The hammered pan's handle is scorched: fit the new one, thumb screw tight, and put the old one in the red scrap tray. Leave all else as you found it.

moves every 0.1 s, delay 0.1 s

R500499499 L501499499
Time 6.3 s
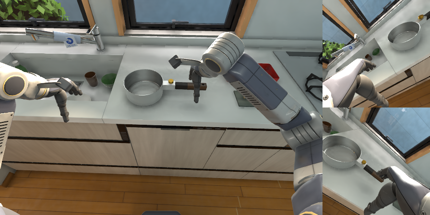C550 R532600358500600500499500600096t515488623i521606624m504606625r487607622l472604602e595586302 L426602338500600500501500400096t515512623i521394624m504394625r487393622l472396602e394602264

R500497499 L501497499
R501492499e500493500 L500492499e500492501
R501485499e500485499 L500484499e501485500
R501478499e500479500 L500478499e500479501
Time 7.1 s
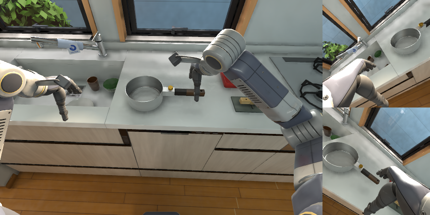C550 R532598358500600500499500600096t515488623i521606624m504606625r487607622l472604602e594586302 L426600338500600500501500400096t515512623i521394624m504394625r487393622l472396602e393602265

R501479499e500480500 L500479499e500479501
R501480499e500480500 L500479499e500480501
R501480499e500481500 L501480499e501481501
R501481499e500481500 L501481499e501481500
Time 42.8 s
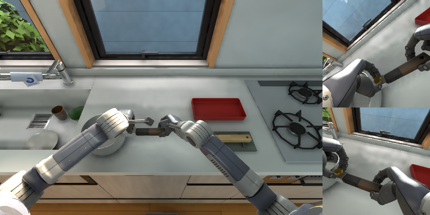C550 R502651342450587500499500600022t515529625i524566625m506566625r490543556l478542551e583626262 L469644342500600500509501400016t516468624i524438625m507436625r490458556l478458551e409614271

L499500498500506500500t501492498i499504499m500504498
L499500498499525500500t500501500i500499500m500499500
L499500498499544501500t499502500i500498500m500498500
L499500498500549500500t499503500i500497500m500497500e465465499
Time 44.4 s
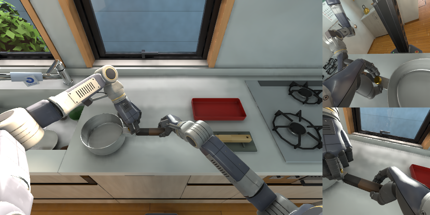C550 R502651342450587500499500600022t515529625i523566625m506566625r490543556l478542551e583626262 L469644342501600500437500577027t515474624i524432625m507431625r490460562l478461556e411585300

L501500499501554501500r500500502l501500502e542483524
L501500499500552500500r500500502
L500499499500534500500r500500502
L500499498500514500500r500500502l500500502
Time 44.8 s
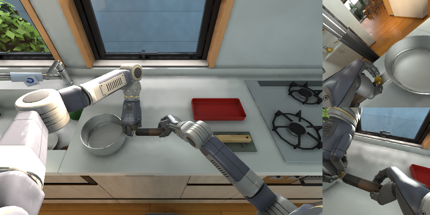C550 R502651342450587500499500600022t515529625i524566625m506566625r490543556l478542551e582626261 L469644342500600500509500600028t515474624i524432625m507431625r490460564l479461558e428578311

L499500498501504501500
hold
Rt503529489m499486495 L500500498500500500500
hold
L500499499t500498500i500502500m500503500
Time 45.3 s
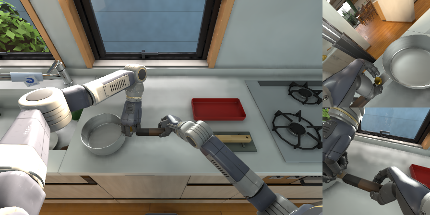C550 R502651342450587500499500600022t515529625i523566625m506566625r490543556l478542551e583626261 L469645342500600500516500599028t515474624i523432625m507431625r490460566l478461559e430577312

Lt500496500i500504500m500505500
L499499499500499500500
Lt500497500i500504500m500505500
L500499499500499500500t500501500i500502500m500501500
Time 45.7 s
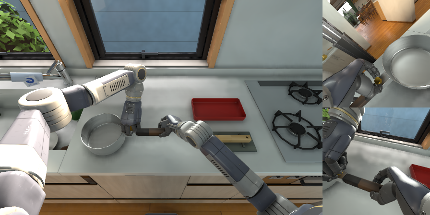C550 R502651342450587500499500600022t515529625i523566625m506566626r490543556l478542551e582626261 L469644342500600500516500599021t515472624i523435625m507436625r490460566l478461559e430577312

L500499499500498500500t500496499m499502499
L500499499500495500500t501488497i499504499m499505498r500500497l501500497
L500500499500488500500t501486496i499505498m499506497
L499500498500480500500t501486496i499506498m500507497r500500497e489502496
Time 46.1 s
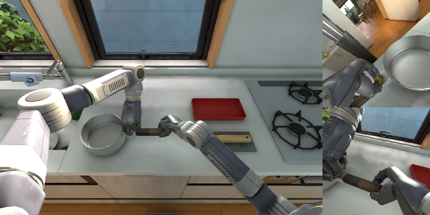C550 R502651342450587500499500600022t515529625i523566625m506566626r490543556l478542551e582626261 L469644342500600500509500600018t515470624i523437625m506437625r490460564l479461558e430578312

L499499498501465500500i499506498r500500497l501500497
L499499498501450500500t502486496i499507498m500508498r500500497
L499500498500443499500t502483495m500509497e458517474
L499500499500442499500t503481494i499508498r500500497l500500498
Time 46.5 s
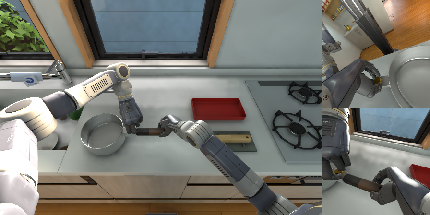C550 R502651342450587500499500600022t515529625i523566625m506566626r490543556l478542551e582626261 L469644342500600500450499587017t514469624i523438625m506437625r490460561l479461555e419581307

L499500499500441500500m500509496l500500498e457517461
L499500498500441500500m499510496r500499497
L499500498500444500500i499509497l500499498
R501500499 L499500498501446500500e474512460
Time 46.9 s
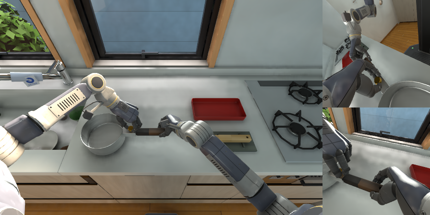C550 R502651342450587500499500600022t515529625i523566625m506566626r490543556l478542551e583626262 L469644342499600499401500516016t514468624i523438625m506437625r491460558l479461553e401589290

L500500499501450500500
L501500498501454500500r499499499l500499499e492518470
L501500498500456500500
L501500499500457500500e506521482
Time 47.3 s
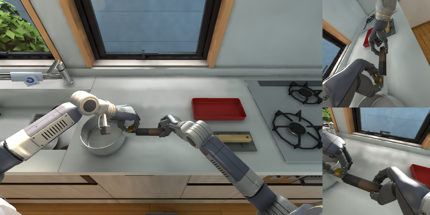C550 R502651342450587500499500600022t515529625i523566625m506566626r490543556l478542551e583626262 L469644342500600500417500444016t515468624i524438625m506437625r490459557l479459551e393595274

L501500499500457500500r500498499l500499500
L501500499500455500500
L500500499500450501500
L500500500501452501500
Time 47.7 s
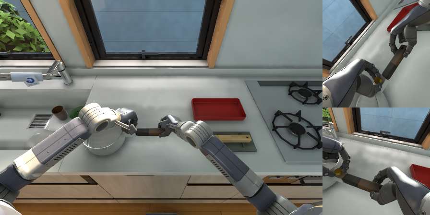C550 R502651343450587500499500600022t515529625i523566625m506566626r490543556l478542551e583626262 L469644342501600499470499404016t515468624i524438625m506437625r490457556l478458551e399606268

L500500500501470501500
L500500499500488501500
R501499499
hold
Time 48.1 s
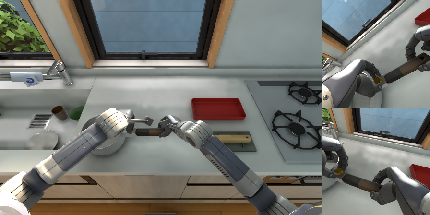C550 R502651342450587500499500600022t515529625i523566625m506566626r490543556l478542551e582626262 L469644342500600500509500400016t516468624i524438625m506438625r490457556l478458551e409614270

hold
Rt502529488 L500500499500501500500t501484495m500508497
L500500498500506500500t500493498i499504499m500504499e493496500
L499500498500525500500t500501500i500499500m500499500
L499500499500544500500t500502500i500498500m500498500
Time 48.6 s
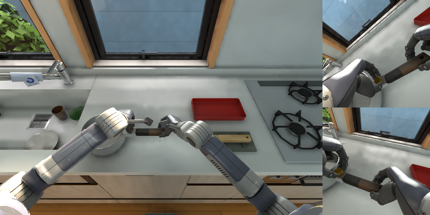C550 R502651342450587500499500600022t515529624i523566625m506566626r490543556l478542551e583626262 L469644342500600500505500400016t516469624i524438625m506438625r490457556l478458551e408614270

L499500499500549500500t499503500i500497500m500497500e465465499
L499500499500548500500t499503500i500497500m500496500
L500499499500546499500
L500499500500544499500
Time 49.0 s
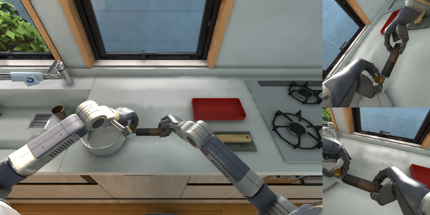C550 R502651343450587500499500600022t515529624i523566625m506566626r490543556l478542551e583626262 L469644342499600499440499420023t516472624i524433625m506435625r490457556l478458551e395600270

L500498501500544499500
L500498501500547499500
L501498500501549499500
L501499500501551499500i500502499
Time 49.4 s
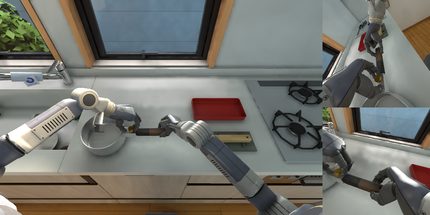C550 R502651342450587500499500600022t515529624i523566625m506566626r490543556l478542551e583626262 L468644342499600499403499476026t516473624i524432625m506433625r490457556l478458551e394592279

L501499500500553500500e531485543
L502499500500554500500
L501499500500555500500e541481541
L501499499500555500500
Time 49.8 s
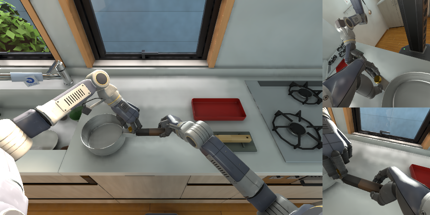C550 R502651342450587500499500600022t515529624i523566625m506566626r490543556l478542551e583626261 L468645342500600500422500562025t516473624i524433624m506432625r490457556l478458551e412585301

L501499499501554500500e543483530
L501500499501554501500
L501499499500552501500t500501500i500499501m500499500r500501502l500500503e537485518
L501499499500534500500r500502506
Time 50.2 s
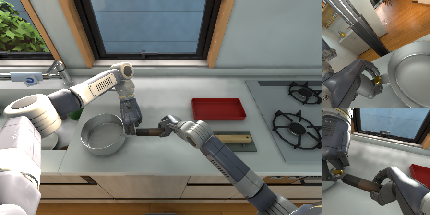C550 R502651342450587500499500600022t515529624i523566625m506566626r490543556l478542551e583626261 L469644342500600500484500599025t516473624i524433624m506432625r490457556l478458551e425579309

L500499498500514500500t499501500r500501505l500501503
L499500498500504500500i499499500r500503505l501502505
Lr500502504l501503504
Lm501500500l500501503
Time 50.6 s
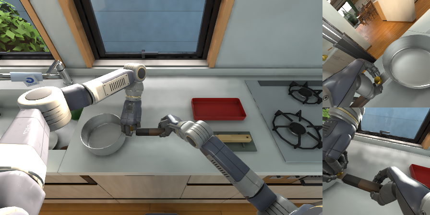C550 R502651342450587500499500600022t515529624i523566625m506566626r490543556l478542551e583626261 L469644342500600500516500599027t515474624i524432625m506432625r490459561l478459555e430577312

Lr500500502l500500502
Lt500498500i500503500m500503500r500499502l500500502
L500499498t500496500i500504500m500504500r500499502
L500499497i500504500m500505500
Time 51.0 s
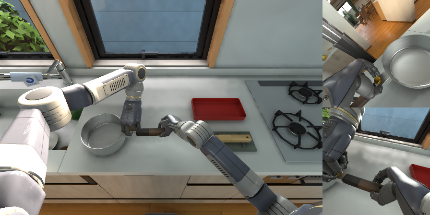C550 R502651342450587500499500600022t515529624i523566625m506566626r490543556l478542551e583626261 L469644342500600500516500599026t515474624i523433625m506433625r490460565l478461559e430577312

L500499497500499500500t500497500i500505500m500505500
Lt500497500
L500500499500498500500t500495499i500502499m500502499
L500500499500495500500t501488496i499504498m500505497r500500497l501500497
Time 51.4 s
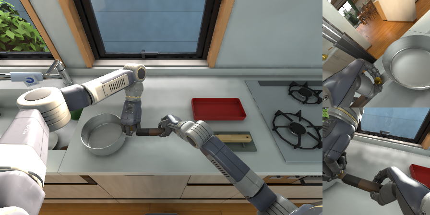C550 R502651342450587500499500600022t515529624i523566625m506566626r490543556l478542551e583626261 L469644342500600500515500599019t515471624i524437625m506437626r490460566l478461560e430577312

L500499499500488500500t502482494i499506497m500507496
L499499499501480500500i499507498m499508497r500500497
L499499498501465500500t502483495i499508498m499509497r500500497l501499497e478507490
L499499498500450500500r500500497
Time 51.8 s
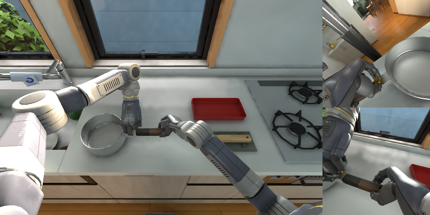C550 R502651342450587500499500600022t515529624i523566625m506566626r490543556l478542551e582626261 L469644342500600501490499599016t515469623i524438624m506437625r490460563l479461557e426579310

L499499498500443500500t502482494m500510496e459516474
L499500498500442500500t503481494i499509497r500500497l500500498
L499500499500442499500m500511496l500500498e457519460
L499500499501442500500r500499497l500500498
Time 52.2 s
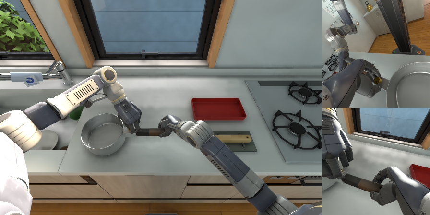C550 R502651342450587500499500600022t515529624i523566625m506566626r490543556l478542551e583626261 L469644342499600500418500557016t514468624i524438625m506437625r490460560l479460554e410585299

L499500498501443500500e467515456
Rt503528490m500485494 L500500498501445500500l500499499
L500500499500450500500
L500500499500454499500r499499499l500499499e493518470
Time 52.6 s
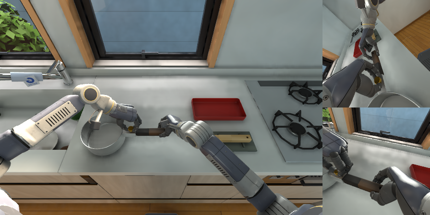C550 R502651342450587500499500600022t515529624i523566625m507566626r490543556l478542551e583626262 L469644342499600500403499476015t515468624i524438625m507437625r491459557l479459552e395592281

L500500498501456500500
L501500498501456501500e506522482
L501500499500456500500r500499499l500499499
L501500499500453500500
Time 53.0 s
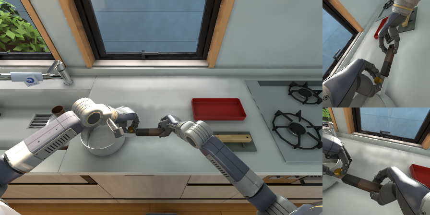C550 R502651342450587500499500600022t515529624i524566625m507566626r490543556l478542551e583626262 L469644341500600500440500420015t515468624i524438625m507437625r490458557l478459551e395600270

L501500500500449501500
L501500500500453501500
L500500499501472501500
L500500499501490501500
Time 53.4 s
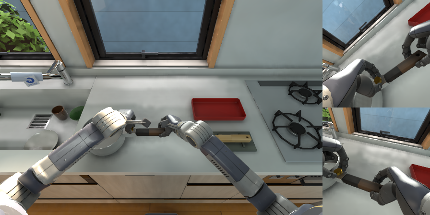C550 R502651342450587500499500600022t515529624i524566625m507566626r490543556l478542551e583626262 L469644342500600500504500400016t515468624i524438625m507437625r490458556l478458551e408614269

L499500499
hold
hold
L499500499499501500500t502484495i498508498m499509496r500499500
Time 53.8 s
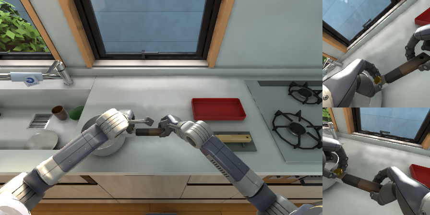C550 R502651342450587500499500600022t515529624i524566625m507566626r490543556l478542551e583626262 L469644342500600500508500400016t516468624i524438625m507437625r490458556l478458551e410615270

L499500498499505500500t501493498i499503499m500504498
L499500498500524500500t500501500i500499500m500499500r500501500e478486494
L499500498500544500500t500502500i500498500m500498500r500501500
L499500498500550500500t499503500i500497500m500497500
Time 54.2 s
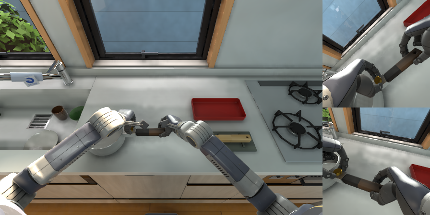C550 R502651342450587500499500600022t515529624i524566625m507566626r490543556l478542551e582626262 L469644341500600500483500401018t517470624i524437625m506436625r490458556l478458551e405612269

L499500499500548500500t499503500i500497500m500496500
Rt503529489i498486495 L500500500500546500500
L500499500500545499500
L500498500500544499500
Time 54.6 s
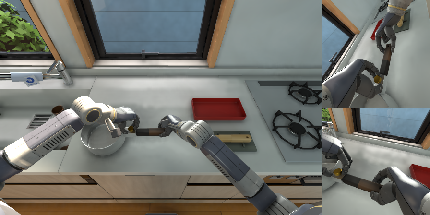C550 R502651343450587500499500600022t515529624i524565625m507566626r490543556l478542551e583626262 L468645341498600499422498437025t516473624i525433625m506432625r490458556l478458551e394598271

L500498501500546499500
L501498501500549499500
L501498500500552499500i500501499
L501499500500553500500e530484543
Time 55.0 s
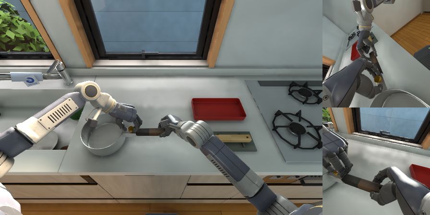C550 R502651342450587500499500600022t515529624i523565625m507566626r490543556l478542551e583626262 L468644342499600500400499505026t516473624i525432625m506432625r490458556l478458551e397592282

L502499500500554500500i500501500
L502499500500555500500e541481541
L501500499500554500500t500501500r500500501l500501501
L501499499500554500500t499501500i500499500r500501504l501503503e543482530
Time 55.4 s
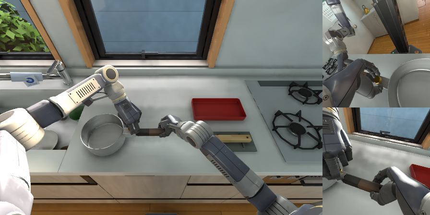C550 R502651342450587500499500600022t515529624i523565625m507566626r490543556l478542551e583626261 L469644342500600500437500577025t516473624i525434625m506432625r490458556l478458551e411585300

L501499499501554500500t499502500i499498500l500501504
L501499499501552500500r500501507l501502504e536485518
L500500498500535501500l500501506
L499500498500515501500
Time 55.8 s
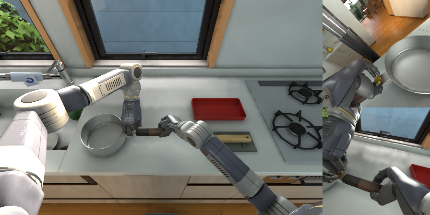C550 R502651342450587500499500600022t515529624i523565625m507566626r490543556l478542551e582626261 L469644342500600500509500600028t515475624i524432625m506432625r490460562l479460555e428578311

L499500498r500500502
Lr500500502
hold
hold
Lt500496500i500504500m500505500
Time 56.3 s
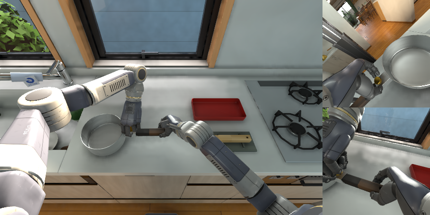C550 R502651342450587500499500600022t515529624i523565625m507566626r490543556l478542551e583626261 L469644342500600500516500599028t515475624i524432625m506432625r490460566l478461559e430577312

hold
L500499498500499500500m500505500
L499499498500498500500t500497500i500504500m500504500
L499499499500497500500t500501500i500501500m500501500
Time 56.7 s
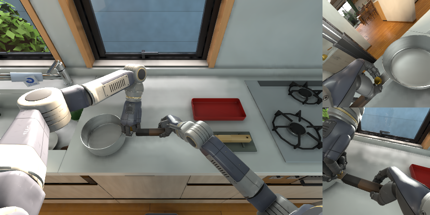C550 R502651342450587500499500600022t515529624i523565625m507566626r490543556l478542551e582626261 L469644341500600500515500599021t515472624i524435625m506436625r490460566l478461559e430577312

L500499499500495500500t501494499i500502500m500503499r500500499
L500499499500488500500t501488497i499503499m500506497r500500497l501500497
Rt504529489m498485493 L500500499500479500500t501486496i499505498m499507497
L499500499501463500500t501489497i499504498m499506497r500500497e477508490
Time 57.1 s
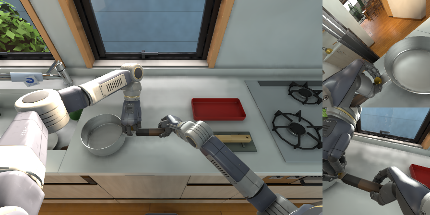C550 R502651342450587500499500600022t515529624i523565625m507566626r490543556l478542551e582626261 L469644342500600500501500600018t515470624i523437625m507437625r490460564l479461558e428578311

L499500498501449500500t501489496i499504498m499507497r500500497l501499497
L499499498500443499500t502488496m500507497e458517473
L499499498500442499500t502486496i499505499m500508497r500500497
L499500498500442500500t503484495i499507498m500509496r500500497l500500498e458519460
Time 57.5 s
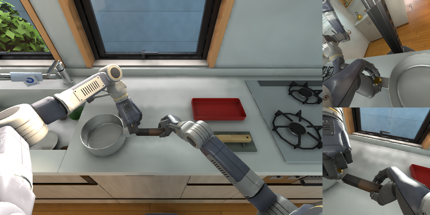C550 R502651342450587500499500600022t515528624i523565625m506565625r490543556l478542551e583626261 L469644342500600500431500572017t514469623i523438624m506437625r490460561l479460554e414583303

L499500498500442500500t503483495l500500498
L499500498501444500500r500499497e468515456
L500500499501446500500m500510496l500499498
L500500498501450500500
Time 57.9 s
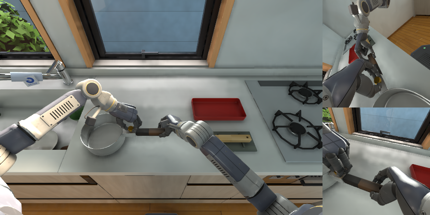C550 R502651342450587500499500600022t515528624i523565625m506565625r490543556l478542551e583626262 L469644341499600500400499493016t515468623i523437624m506437625r491459557l479460552e398591284

L500500498501455500500e493519469
L500500498500457500500t502485495i499508498r499499499l500499499
L500500499500456500500
L501500499500455501500e516528488
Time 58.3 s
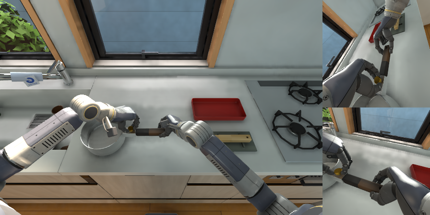C550 R502651342450587500499500600022t515528624i523565625m506565625r490543556l478542551e583626262 L469644341500600499428500430016t515468623i523437625m506437625r490458556l478459551e394598271

L501500499500452501500
L501500499500447501500
L500499499501455501500
L500497499501476500500t500484495r500499500
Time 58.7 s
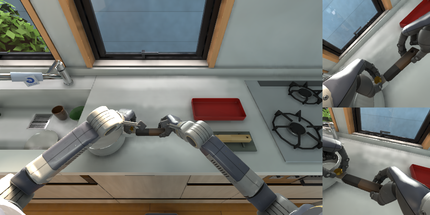C550 R502651342450587500499500600022t515528624i523565625m506565625r490543556l478542551e583626262 L469644341500600499494500400016t516468623i523437625m506437625r490458556l478458551e405612268

L500496499500492500500
L500497499500498501500t499487496i499507498m500508497
Lt498490497i499505498m500506497
hold
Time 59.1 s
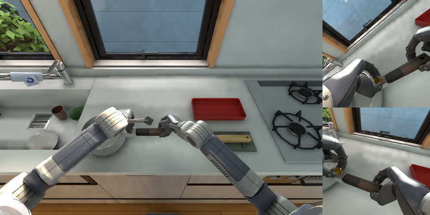C550 R502651342450587500499500600022t515528624i523565625m506565625r490543556l478542551e583626262 L469643341500600500509500400016t516469624i523437625m506437625r490457556l478458550e410615270

Lt499490497
hold
hold
L499489498e497494507
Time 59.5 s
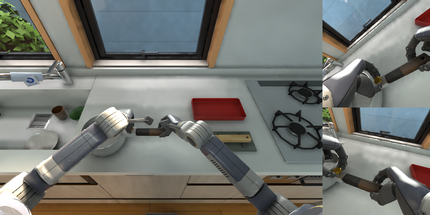C550 R502651342450587500499500600022t515528624i523565625m506565625r490543556l478542551e583626262 L469643342500600500508500400017t515469624i523438624m507437625r490457556l478458550e410615270

L497480498
L489480498i500504499m499507498
L479485497500501500500
L469489496500502500500
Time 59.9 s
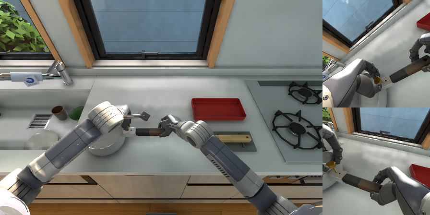C550 R502651342450587500499500600022t515528624i523565625m505565625r490543556l478542551e583626262 L465636341500600500508500400017t514469624i523438624m506437625r490457556l478458550e408613272

L462493495t501488497i499506499m500508497e481495474
Rt503529489 L460504496500501500500e483497468
L461516497500501500500e488501464
L462524498500501500500e492503464
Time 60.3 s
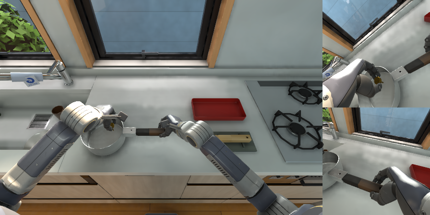C550 R502651343450587500499500600022t515528624i523565625m505565625r490543556l478542551e583626262 L449636340500600500506500400016t515469624i524438625m506437625r490457556l478458550e401611260

L462527498500501500500e494501467
L464527498500501500500m500508497
L466523499500501500500t501485495i499506498m500509496
L470514499500501501500t501483494i499507497m500510496
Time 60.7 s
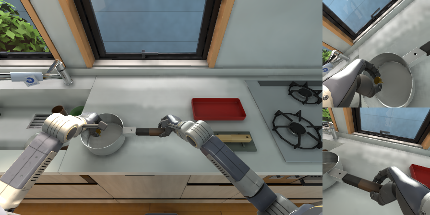C550 R502651343450587500499500600022t515528624i523565625m505565625r490543556l478542551e583626262 L432648339501600500504500400016t515469624i524438625m506437625r490457556l478458550e398612245

L476506499500501501500t501487496i499505498m500508497
L485502499500501500500
L493499499i499505499
hold
